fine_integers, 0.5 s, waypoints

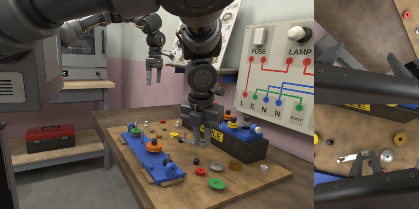R 563 -232 71, 22 14 -97, 59 -81 2, 21. L 546 261 175, 0 0 -100, -64 -77 0, 110. Camera 271 -692 316, 29 92 -26, 96 -29 5
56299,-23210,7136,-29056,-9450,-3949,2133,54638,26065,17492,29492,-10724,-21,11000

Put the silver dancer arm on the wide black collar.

50623,-25110,8942,-24076,-17115,-3057,0,54637,26071,17514,29537,-10637,-12,11000
